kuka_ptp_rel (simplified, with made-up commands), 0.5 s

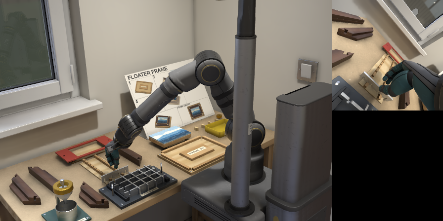R joints -72 22 -21 113 -50 32 96, 395 308 62, 5 -1 -100, 100 -2 5, 12, tips 12 27 105, 17 51 105, 4 51 106. Torso joints 523. Base. Camera -700 928 749, 73 -58 -36, -63 -77 -4

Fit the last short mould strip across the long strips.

PTP_REL {A1 -0.15, A2 0.59, A3 -0.17, A4 0.03, A5 -0.37, A6 -0.46, A7 0.69}
GRIP(12.5)
